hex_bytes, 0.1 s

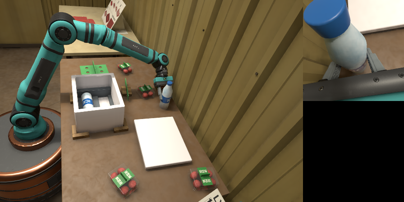R 200 730 894, 25 65 -72, -94 0 -33, 56. Base. Camera 810, 10 65 75, 99 -15 0

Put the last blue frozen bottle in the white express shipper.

85680B7B6800800800960800800800
